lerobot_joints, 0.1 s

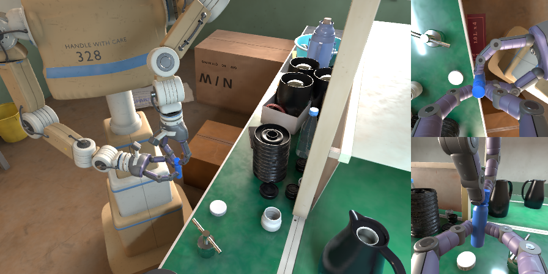R joints 7 3 -41 78 -16 8 93, 398 96 211, 55 83 -5, 83 -55 0, 11, tips 0 -15 146, 0 13 144. L joints 112 -2 -131 89 -48 22 -144, 402 101 261, 0 0 -100, -82 -57 0, 10, tips 0 13 145, 0 -14 145. Torso joints 620. Camera 1020 -46 861, -72 28 -63, 38 93 -2
{"right_j1.pos": 6.7, "right_j2.pos": 2.7, "right_j3.pos": -40.6, "right_j4.pos": 77.6, "right_j5.pos": -16.4, "right_j6.pos": 7.8, "right_j7.pos": 93.4, "right_grip.pos": 9, "right_thumb_x.pos": 0.0, "right_thumb_y.pos": -15.1, "right_thumb_z.pos": 145.6, "right_index_x.pos": 0.0, "right_index_y.pos": 12.9, "right_index_z.pos": 143.9, "left_j1.pos": 112.1, "left_j2.pos": -1.9, "left_j3.pos": -131.4, "left_j4.pos": 89.1, "left_j5.pos": -48.5, "left_j6.pos": 22.2, "left_j7.pos": -144.1, "left_grip.pos": 8, "left_thumb_x.pos": 0.0, "left_thumb_y.pos": 12.8, "left_thumb_z.pos": 144.5, "left_index_x.pos": 0.0, "left_index_y.pos": -14.1, "left_index_z.pos": 145.5, "t1.pos": 620.3}

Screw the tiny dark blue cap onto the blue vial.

{"right_j1.pos": 7.0, "right_j2.pos": 2.9, "right_j3.pos": -40.7, "right_j4.pos": 77.3, "right_j5.pos": -16.8, "right_j6.pos": 8.0, "right_j7.pos": 93.5, "right_grip.pos": 0, "right_thumb_x.pos": 0.0, "right_thumb_y.pos": 11.9, "right_thumb_z.pos": 130.6, "right_index_x.pos": 0.0, "right_index_y.pos": -20.2, "right_index_z.pos": 126.9, "left_j1.pos": 112.2, "left_j2.pos": -2.1, "left_j3.pos": -131.5, "left_j4.pos": 88.9, "left_j5.pos": -48.3, "left_j6.pos": 22.5, "left_j7.pos": -145.1, "left_grip.pos": 0, "left_thumb_x.pos": 0.0, "left_thumb_y.pos": 12.8, "left_thumb_z.pos": 145.5, "left_index_x.pos": 0.0, "left_index_y.pos": -13.1, "left_index_z.pos": 145.4, "t1.pos": 620.3}
